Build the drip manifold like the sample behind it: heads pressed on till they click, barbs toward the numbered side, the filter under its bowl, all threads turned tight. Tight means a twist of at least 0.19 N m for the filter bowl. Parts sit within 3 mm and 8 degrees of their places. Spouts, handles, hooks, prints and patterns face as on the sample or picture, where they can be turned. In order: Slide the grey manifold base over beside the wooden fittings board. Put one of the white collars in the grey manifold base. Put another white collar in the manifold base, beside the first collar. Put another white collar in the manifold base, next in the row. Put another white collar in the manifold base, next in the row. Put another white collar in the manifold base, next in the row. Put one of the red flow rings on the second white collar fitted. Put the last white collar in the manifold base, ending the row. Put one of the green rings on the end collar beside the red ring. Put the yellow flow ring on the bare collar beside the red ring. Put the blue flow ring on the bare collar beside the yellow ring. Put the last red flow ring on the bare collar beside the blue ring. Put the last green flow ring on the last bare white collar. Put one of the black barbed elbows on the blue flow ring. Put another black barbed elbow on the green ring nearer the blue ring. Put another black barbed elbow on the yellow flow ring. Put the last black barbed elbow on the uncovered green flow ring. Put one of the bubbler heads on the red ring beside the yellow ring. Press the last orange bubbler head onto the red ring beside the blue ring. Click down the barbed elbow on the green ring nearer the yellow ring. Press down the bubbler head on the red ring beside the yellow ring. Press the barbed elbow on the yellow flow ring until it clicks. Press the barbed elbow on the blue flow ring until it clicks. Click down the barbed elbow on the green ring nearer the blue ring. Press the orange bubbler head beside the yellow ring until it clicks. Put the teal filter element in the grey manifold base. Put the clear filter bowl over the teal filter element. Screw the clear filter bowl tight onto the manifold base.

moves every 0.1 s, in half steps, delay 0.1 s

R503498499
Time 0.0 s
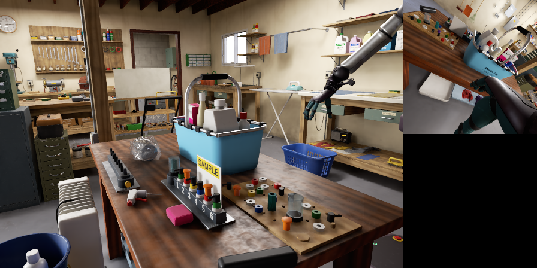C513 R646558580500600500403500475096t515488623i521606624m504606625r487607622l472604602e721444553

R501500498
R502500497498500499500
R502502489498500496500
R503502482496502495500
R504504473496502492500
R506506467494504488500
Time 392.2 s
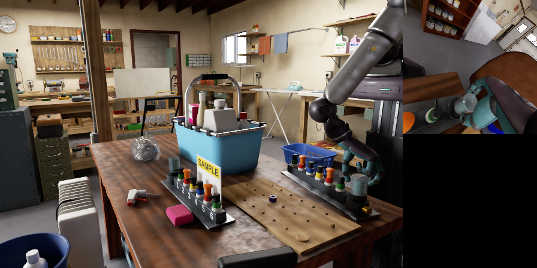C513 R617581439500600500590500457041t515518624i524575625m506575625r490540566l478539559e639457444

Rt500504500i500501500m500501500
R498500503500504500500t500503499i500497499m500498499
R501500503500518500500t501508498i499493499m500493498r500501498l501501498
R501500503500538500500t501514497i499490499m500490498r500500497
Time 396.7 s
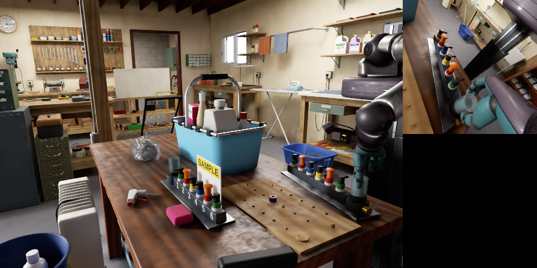C513 R616581439500600500551500586042t515519624i524577626m506576625r490543556l478542551e679487433

R503500502499414502500m500503500r501496505l501496505e586512513
R503498502499396502500r500498505l501498505
R503498502500384500500i499499500m500499500r500501504l500500503
R502496504502380501500r500501503l500500503e614504535
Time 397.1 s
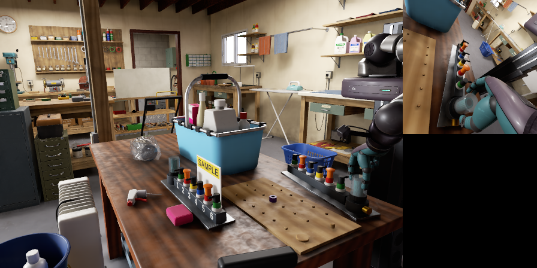C513 R617582439500600499508501600054t515513624i524582626m506582625r490540562l479539557e691488435

R502498504502378501500r500500502
R502498504501376503500
R501498503499378502500r500499501e578464535
R501496503499382502500
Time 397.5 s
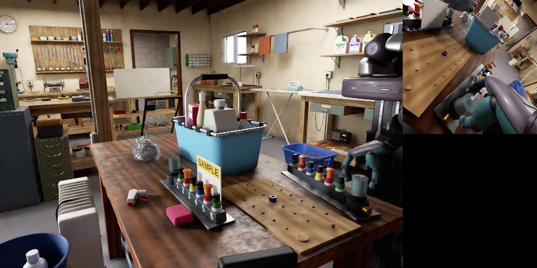C513 R617582439501600500441501581054t515513624i523581626m506581625r490541565l478539559e709487441

R501498503499388502500
R501498506501396503500
R499498509501404503500
R497496508501410503500e279336479
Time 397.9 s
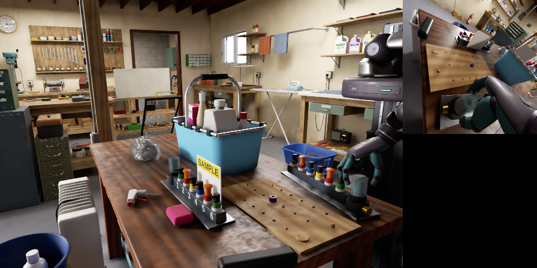C513 R617582439501600500403501525054t515513624i523581626m506581625r490540566l478539559e710472442

R496494502499404502500e261372498
R500494493497392501500
R504496491496384499500
R506496495495380497500
